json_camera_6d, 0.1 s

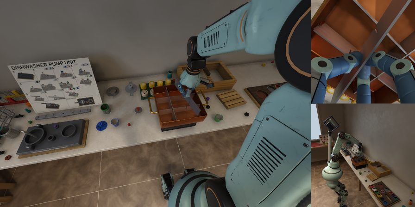R 157 -50 618, 1 58 82, -91 34 -22, 0, tips 0 -9 146, 5 4 146, -5 4 145. Base. Head -10 55. Camera 674, 0 -57 -82
{"arm": {"position": [0.157, -0.050, 0.618], "rotation": [0.404, 0.744, -0.533, -0.915, 0.336, -0.223], "gripper": 0.000, "thumb": [0.000, -0.009, 0.146], "index": [0.005, 0.004, 0.146], "middle": [-0.005, 0.004, 0.145]}, "base": [0.000, 0.000, 0.000], "head": [-0.175, 0.959]}

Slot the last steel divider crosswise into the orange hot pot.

{"arm": {"position": [0.158, -0.046, 0.624], "rotation": [0.347, 0.761, -0.549, -0.938, 0.295, -0.184], "gripper": 0.019, "thumb": [0.000, 0.012, 0.134], "index": [-0.018, -0.011, 0.126], "middle": [0.018, -0.010, 0.126]}, "base": [0.000, 0.000, 0.000], "head": [-0.173, 0.960]}
